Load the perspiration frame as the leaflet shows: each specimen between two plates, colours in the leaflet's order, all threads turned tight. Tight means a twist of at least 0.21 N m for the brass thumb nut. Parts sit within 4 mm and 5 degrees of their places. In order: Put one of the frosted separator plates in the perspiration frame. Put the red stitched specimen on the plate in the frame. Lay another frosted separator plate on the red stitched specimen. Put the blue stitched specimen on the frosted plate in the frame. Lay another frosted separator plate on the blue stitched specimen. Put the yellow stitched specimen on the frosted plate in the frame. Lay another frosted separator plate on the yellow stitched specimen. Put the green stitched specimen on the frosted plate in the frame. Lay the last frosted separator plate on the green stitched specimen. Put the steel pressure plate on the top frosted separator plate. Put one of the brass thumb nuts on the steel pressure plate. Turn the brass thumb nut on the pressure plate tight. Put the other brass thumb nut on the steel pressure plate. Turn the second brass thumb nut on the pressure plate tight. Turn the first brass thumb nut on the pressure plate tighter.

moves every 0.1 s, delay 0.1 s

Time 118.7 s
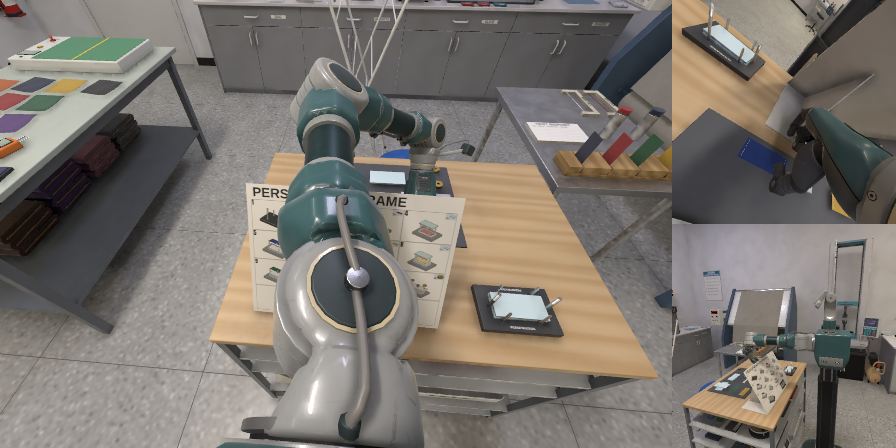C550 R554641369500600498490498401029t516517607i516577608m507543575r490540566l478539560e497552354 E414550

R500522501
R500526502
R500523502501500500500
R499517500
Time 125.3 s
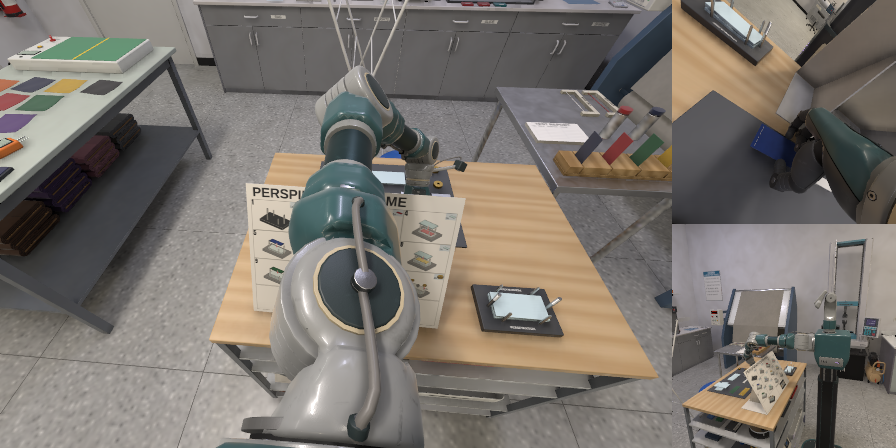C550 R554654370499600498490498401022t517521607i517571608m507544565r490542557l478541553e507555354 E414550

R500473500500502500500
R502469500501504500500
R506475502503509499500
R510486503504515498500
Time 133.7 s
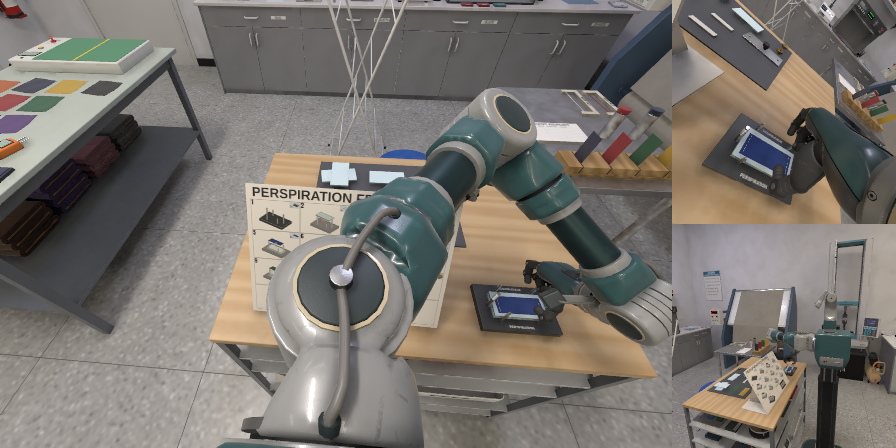C550 R603636315499600502509498600031t516515608i516578608m507544574r490542564l479540559e551554337 E414550

R501485500499500500500r500499501l500499501
hold
R499499499r500499501
hold
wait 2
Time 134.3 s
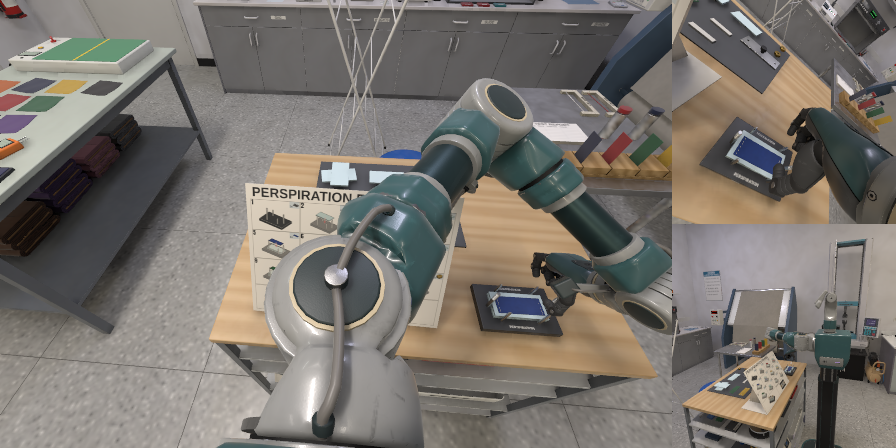C550 R603633315499600501509499600031t516515608i516578608m507544574r490540566l478539560e550553338 E414550

R499500499
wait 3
Ri500501502
Rt501496507i499506510
Rt501487515i498516516
Rt498478515i500521514
Rt498478508i501516506
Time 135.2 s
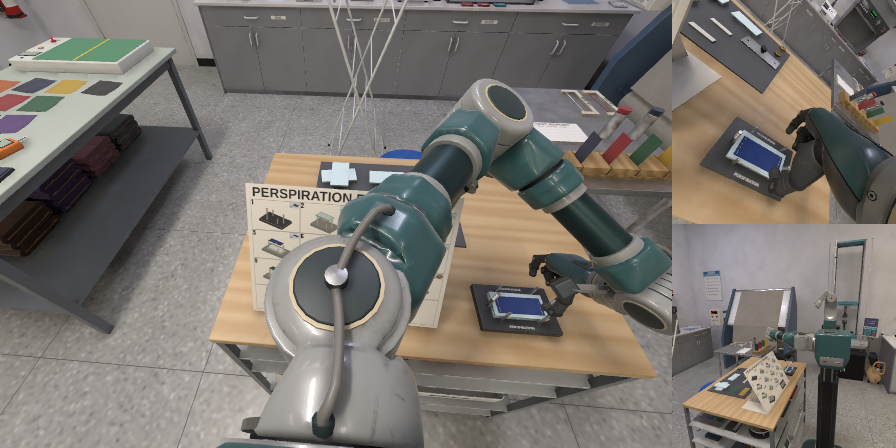C550 R603633315499600501509499600045t517507619i514591622m507544574r490540566l478539560e550553338 E414550

Rt500486502
Rt500495500i500504499
Rt500498499i500504499
hold
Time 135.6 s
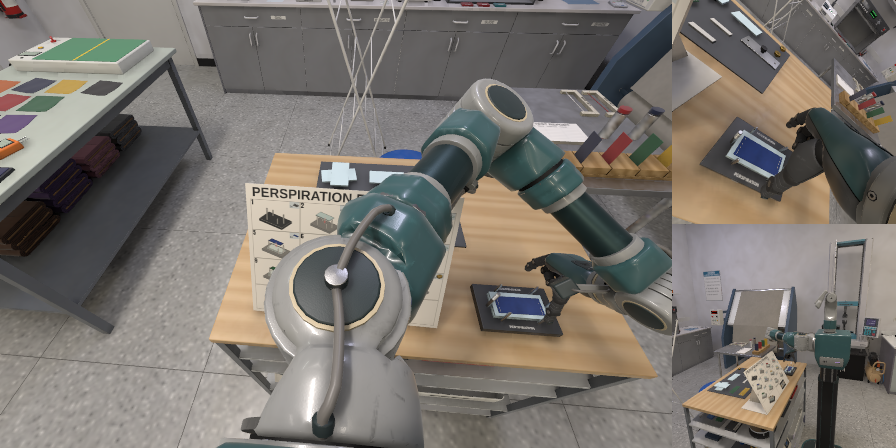C550 R603633315499600501509499600070t515489624i515605624m507544574r490540566l478539560e550553338 E414550

hold
Rt500499500
hold
R497496502500500498500t500511502i500490502
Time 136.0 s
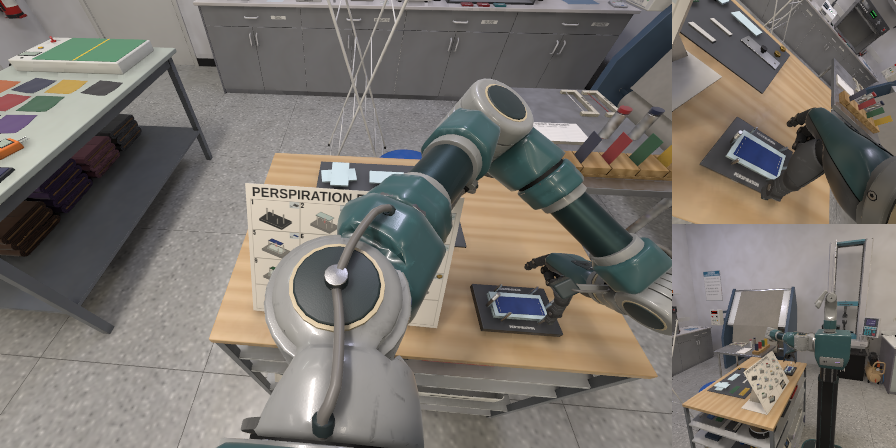C550 R603633315499600501509499600072t515488623i515606624m507544574r490540566l478539560e550553338 E414550

R493487508502499496500t500517502i500484502
R487478516503498493500t500510503i500489503
R481472525505497489500t500499500i500499500
R476469532506497487500t500500499i500498499
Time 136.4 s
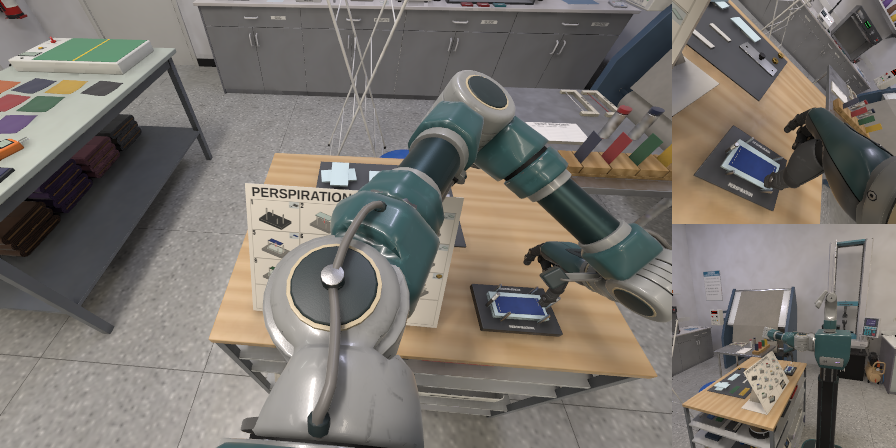C550 R600627320507600504507496600053t515500626i515593626m507544574r490540566l478539560e545551342 E414550

R473469537507496487500t500505499i500500499
R473471538507496488500t500503499i500497499
R474473539507496490500t500502499i500498500
R474474540507496493500t500506500i500491500
